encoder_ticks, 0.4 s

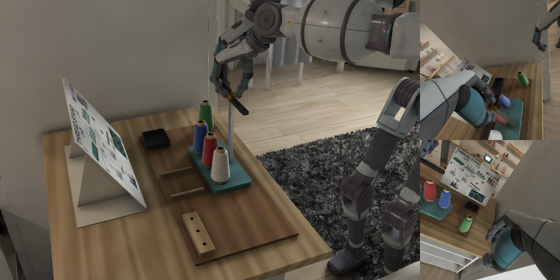R joints 53 107 -63 140 37 -53 86, 435 -483 202, 1 0 -100, 92 -39 1, 31, tips 22 32 153, 33 84 155, 9 84 154. L joints 109 19 -97 99 75 -49 25, 659 -201 273, 1 1 -100, -49 87 0, 16, tips 21 -40 153, 34 -76 155, 9 -77 154. Torso joints 520. Camera 1340 645 807, -49 -68 -54, -81 58 0
2654,3260,1336,3637,2466,1450,3024,31,22,32,153,33,84,155,9,84,154,3293,2265,945,3174,2907,1488,2335,16,21,-40,153,34,-76,155,9,-77,154,520

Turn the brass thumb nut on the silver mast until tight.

2654,3260,1336,3637,2466,1451,3024,31,22,32,153,33,84,155,9,84,154,3224,2245,1033,3056,3199,1418,1757,2,22,-48,151,33,-72,154,9,-73,153,520
